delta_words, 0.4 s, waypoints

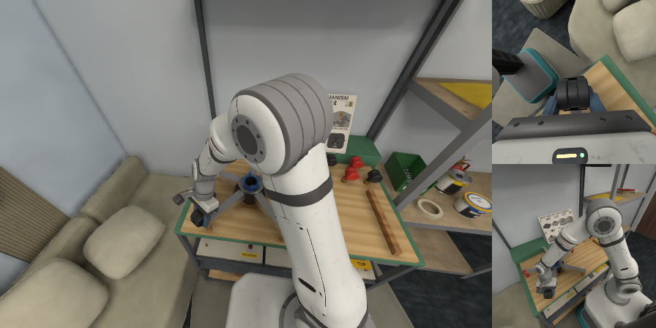R -164 608 333, -18 96 -19, -73 0 69, 45. Base. Camera 737, 0 70 71, 100 0 0

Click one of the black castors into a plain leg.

R right 1 down 23 near 1 tipaway 0 close 10
